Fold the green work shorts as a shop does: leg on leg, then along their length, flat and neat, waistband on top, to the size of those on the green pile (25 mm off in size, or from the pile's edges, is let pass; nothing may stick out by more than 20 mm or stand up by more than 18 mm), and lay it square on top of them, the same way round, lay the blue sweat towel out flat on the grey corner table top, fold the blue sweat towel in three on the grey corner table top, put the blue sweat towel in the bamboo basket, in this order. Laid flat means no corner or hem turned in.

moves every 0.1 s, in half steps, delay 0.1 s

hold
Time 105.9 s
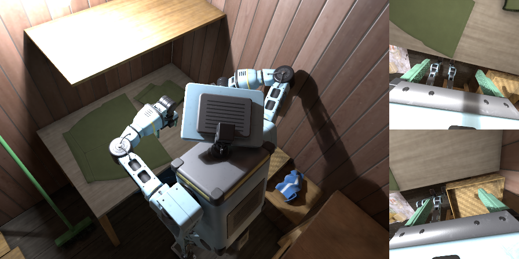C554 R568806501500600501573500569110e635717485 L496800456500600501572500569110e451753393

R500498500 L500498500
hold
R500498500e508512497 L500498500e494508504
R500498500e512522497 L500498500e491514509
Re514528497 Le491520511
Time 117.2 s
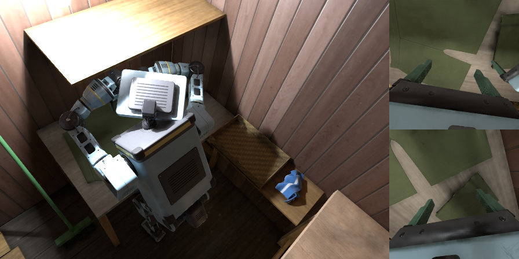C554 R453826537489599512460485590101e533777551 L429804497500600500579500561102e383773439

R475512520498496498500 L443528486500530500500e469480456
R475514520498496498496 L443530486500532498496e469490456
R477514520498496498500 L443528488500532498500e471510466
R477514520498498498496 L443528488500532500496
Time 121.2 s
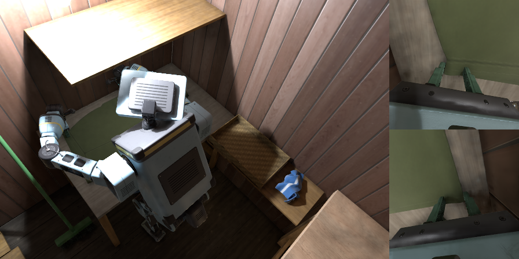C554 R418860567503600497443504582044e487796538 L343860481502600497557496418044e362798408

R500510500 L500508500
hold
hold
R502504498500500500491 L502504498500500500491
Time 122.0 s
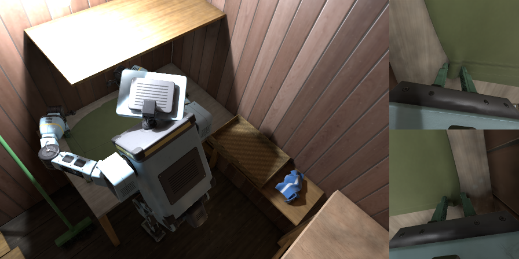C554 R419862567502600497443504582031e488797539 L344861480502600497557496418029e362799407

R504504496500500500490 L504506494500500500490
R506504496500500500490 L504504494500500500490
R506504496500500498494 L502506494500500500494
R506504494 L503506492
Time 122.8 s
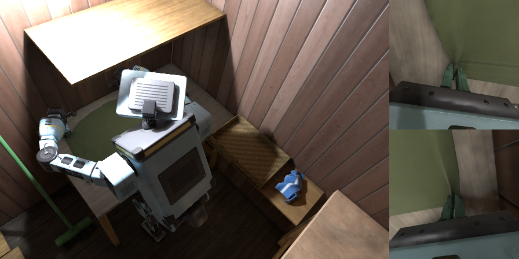C554 R420862564502600497443503582005e492796541 L346861478502600498557497418009e361799404

L502506496
hold
hold
hold
R502498498 L502502496
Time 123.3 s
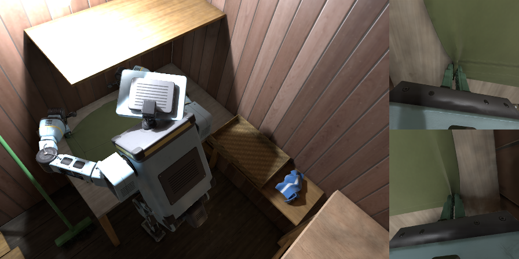C554 R421862564502600497443503582005e492796541 L346861477502600498557497418009e361799403

R504488494502500500500 L502496496
R505472492 L504486494502500502500
R509456487504500502500 L505474492504500504500
R513444483504500504500 L507466489504500504500
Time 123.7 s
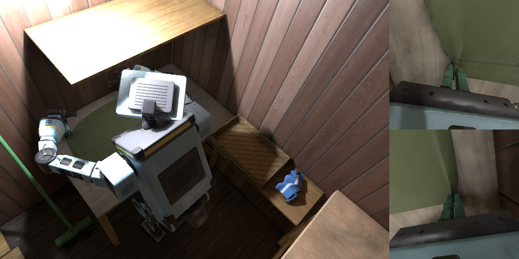C554 R421858562501600498443502582005e494795542 L347859476501600499557499418008e360798402

R515438479506500504500 L509464487504500504500
R516440477506500504500e535464514 L509464485506500504500
R518440473504500504500e533464512 L511466485506500504500
R520440472504500504500e533466510 L511468485504500504500
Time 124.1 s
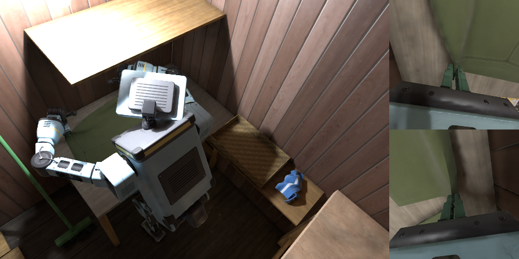C554 R425845557498600503444496582005e501787546 L349851474498600503557504418008e359795396

R520442470504500504500e531466508 L511468485504500504500
R522446468504500502500 L511470483504500504500e496482474
R524448466504500502500 L511472481504500502500
R524444466504500504500 L513470481506500502500
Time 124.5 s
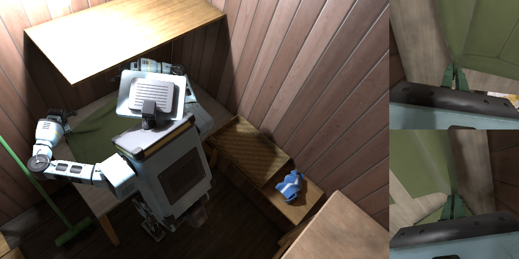C554 R429832551495600507444491582005e508780548 L351844470495600507556509418008e358792390

R526450466504500502500 L515478479504500504500
R527450464504500502500 L513476479504500504500
R527454460504500504500 L515476479504500504500
R529456460506500504500 L516476477506500504500
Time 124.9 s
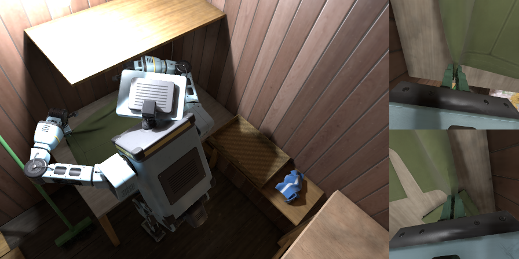C554 R435820543492599511444487582005e514774548 L354839465492599511556513418008e357790383

R529458458506500504500 L516478475506500504500
R531460456506500504500 L516480475506500504500
R533462456506500504500 L518482475506500506500
R533464456506500504500e522472496 L520482472508500505500
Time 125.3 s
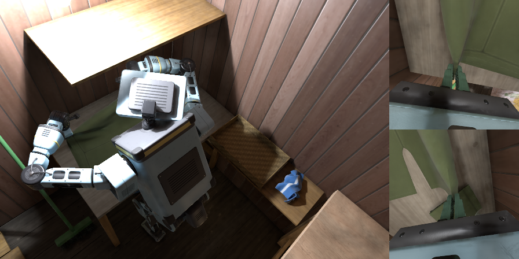C554 R441811533489598516445481581005e519770548 L358834460489598516556519419008e358788376

R533468454506500504500e520470495 L520482470508500503500
R533470452508500505500 L520484468506500504500
R535472453508500505500 L522486468506500506500
R531474458506500504500 L520486472506500506500
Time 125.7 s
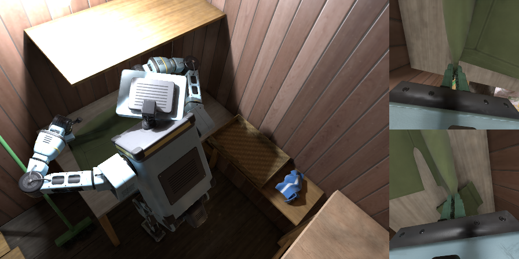C554 R448804522485596522446473580005e523764547 L362830453485596522555526421008e359788367

R527482462504500502500 L516490477504500504500
R520488472 L511494483
R511492483502498502500 L507496489502500500500
R506496494
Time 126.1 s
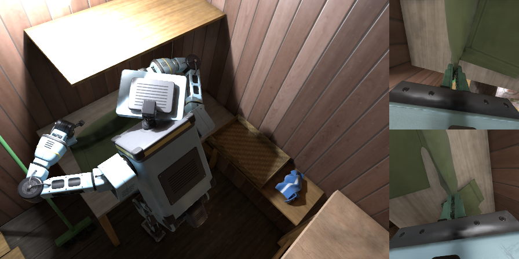C554 R454800515483595525446470579005e525760546 L366828449483595525554530422008e360787361

R502498498500500500500
hold
hold
R500500502
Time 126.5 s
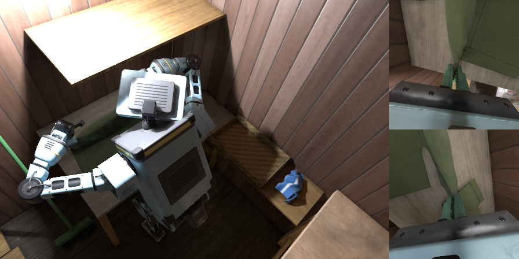C554 R454800514483595525446470579005e525760546 L366828449483595526554531422008e360787360

hold
R498500502 L498500502 B499500500
R496500504 B498500500
R496500504 L496500504 B497500500
R496500506 L494500506 B496501500
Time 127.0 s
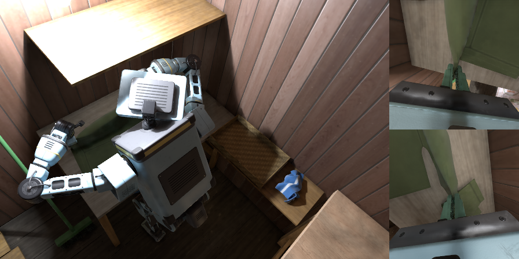C554 R454800515483595525446470579005e525760546 L366828449483595525554531422008e361787360

R495498508 L495500508 B495501500
R493498509 L493500509 B494500500
R493500509 L491500509 B494500500
R493500513 L491498511 B493501500
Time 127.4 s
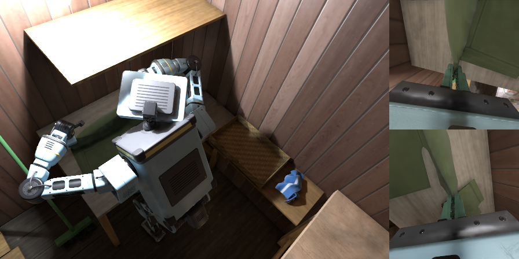C554 R454800515483595525446470579005e526760544 L366828449483595525554531422008e362787360

R489498513 L489500515 B492501500
R489498513 L489500515e497494514 B491501500
R489500517e500496498 L489500515500500502500e497492512 B490501500
R487500519 L487498517 B489501500
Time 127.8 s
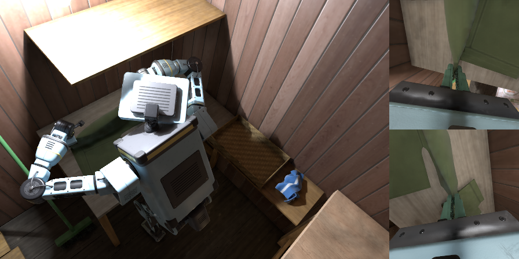C554 R454800515483595525446470579005e528761541 L366828449483595525554530422008e363787359

R485498517 L485498517 B489501500
R485500519 L485500519 B488502500
R483500521 L485500521 B488502500
R483498521 L483500521 B487501501
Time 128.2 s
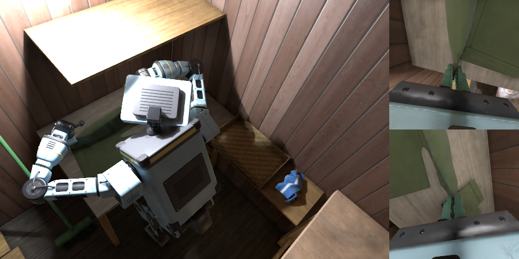C554 R454800515483595525446470579005e530761537 L366828449482595525554531422008e365787359

R484498523 L481500521 B486501501
R484500523 L484500523 B486501500
R482500523 L482498523 B486502500
R480500526 L480500526 B485502500
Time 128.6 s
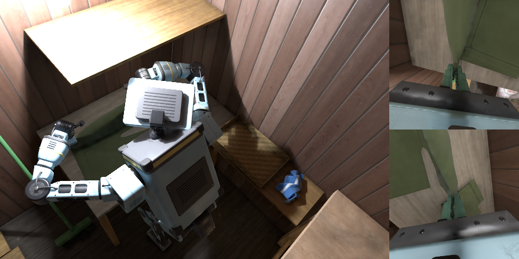C554 R454800515483595525446470578005e532762533 L366828449482595525554531422008e369787359

R480500526 L480500526 B484502500
R482498525 L480500526 B484502500
R480498526 L480500526 B484502500
R478500528e492498499 L480500528 B483501500
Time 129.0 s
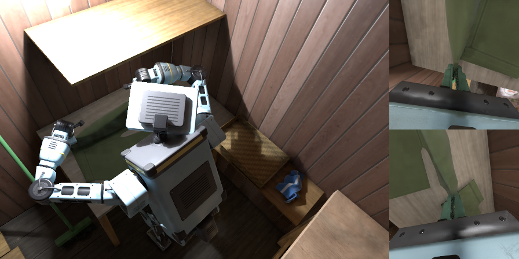C554 R453800515483595525446470578005e534763527 L365828449482595525554531422008e372787359

R478500528e492494497 L478500528 B483501500
R480498528e488498497 L480498528 B483502500
R480500528 L480500528 B483502500
R478498526 L478500528 B484502500
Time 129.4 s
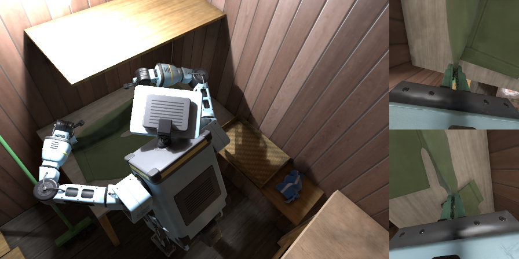C554 R453800515483595525446470578005e536763521 L365828449482595525554531422008e377787359

R478498528 L478500528 B484502500
R478500530 L478498528 B483502500
R480500528 L480500528e504490526 B483502501
R480498526 L480500526e504494526 B483502501
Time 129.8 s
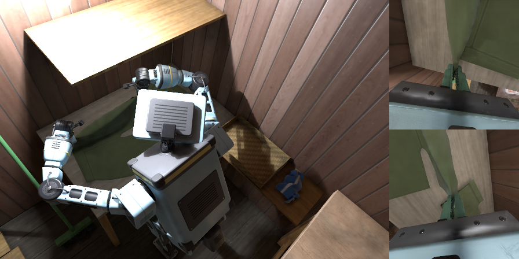C554 R453800516483595525446470578005e536764514 L365828450483595525554531422008e382787360

R478500526 L478498528e504498530 B484501500
R480500526 L480502526 B484501500
R480498528 L480498528 B484502500
R480498526 L482500525 B485502500
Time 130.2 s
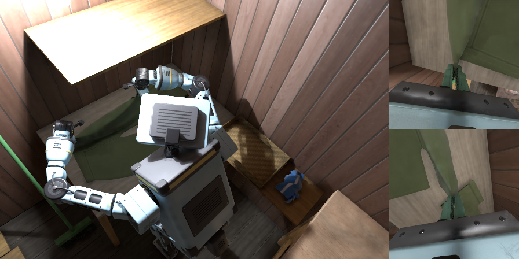C554 R453800516483595525446470578005e537765508 L365828449482595525554531422008e387786360

R480498524502500502500 L480500524 B485502500
R482500523 L482500523 B485502500
R484500523 L484500523 B486501500
R484500523 L483498521 B487501500
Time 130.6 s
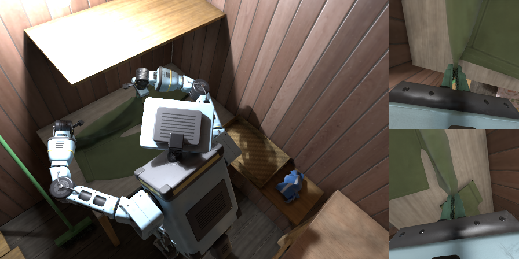C554 R452800516483595525446470578005e537765501 L365828449483595525554531422008e393786361

R484500523 L483500521 B487501500
R483500521 L483500521 B488502500
R485498517 L485498517 B488502500
R485500517 L485500517 B489501500
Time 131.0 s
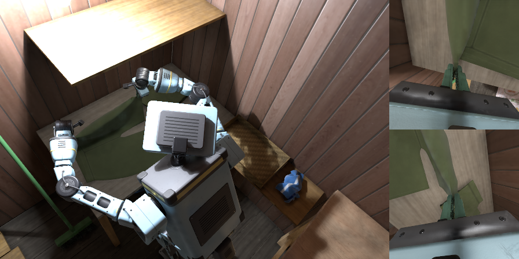C554 R453800516483595525446470578005e536766495 L365828450482595525554531422008e398786363

R487498517 L487500517 B490501500
R489500517e489496493 L489500517 B491501500
R489500513e489494493 L489500515 B491501500
R491498511 L489498513 B492501501
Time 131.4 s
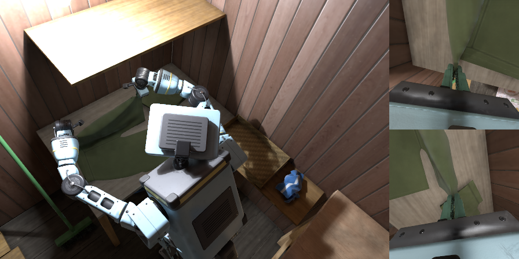C554 R452800516483595525446470578005e536766490 L365828450482595525554531422008e403786365

R491500511 L491498511 B493501501
R491500513 L491500509 B494500500
R493500511 L493502509 B495500500
R496500506 L497500508 B496500500
